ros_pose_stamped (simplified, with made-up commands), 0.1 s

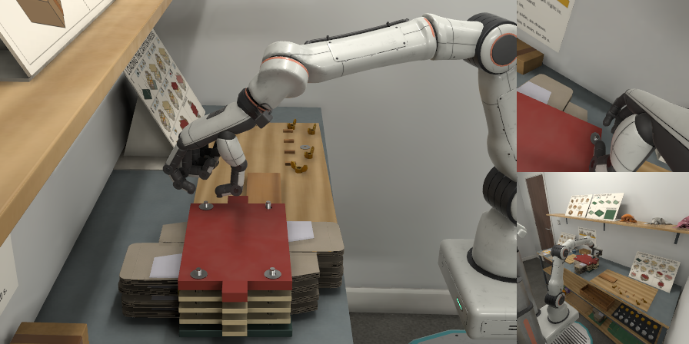R 721 151 140, 4 0 -100, 98 -18 4, 21, tips 24 37 154, 24 96 156, 9 62 106, -14 57 94, -30 56 83. Base. Camera 622 1372 759, 0 -91 -42, -100 0 1
pose: {position: {x: 0.7209, y: 0.1508, z: 0.1402}, orientation: {x: 0.768, y: 0.640, z: 0.016, w: 0.014}}
gripper: {position: 0.0206}
thumb: {thumb_x: 0.0242, thumb_y: 0.0371, thumb_z: 0.1543}
index: {index_x: 0.0243, index_y: 0.0962, index_z: 0.1565}
middle: {middle_x: 0.0087, middle_y: 0.0618, middle_z: 0.1055}
ring: {ring_x: -0.0138, ring_y: 0.0572, ring_z: 0.0939}
little: {little_x: -0.0302, little_y: 0.0564, little_z: 0.0828}
base: {forward: 0.0000, left: 0.0000, turn_left: 0.000}

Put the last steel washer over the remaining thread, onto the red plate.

pose: {position: {x: 0.7209, y: 0.1508, z: 0.1448}, orientation: {x: 0.768, y: 0.640, z: 0.016, w: 0.014}}
gripper: {position: 0.0205}
thumb: {thumb_x: 0.0245, thumb_y: 0.0367, thumb_z: 0.1543}
index: {index_x: 0.0244, index_y: 0.0961, index_z: 0.1559}
middle: {middle_x: 0.0086, middle_y: 0.0619, middle_z: 0.1058}
ring: {ring_x: -0.0138, ring_y: 0.0573, ring_z: 0.0941}
little: {little_x: -0.0302, little_y: 0.0553, little_z: 0.0848}
base: {forward: -0.0002, left: -0.0001, turn_left: 0.000}
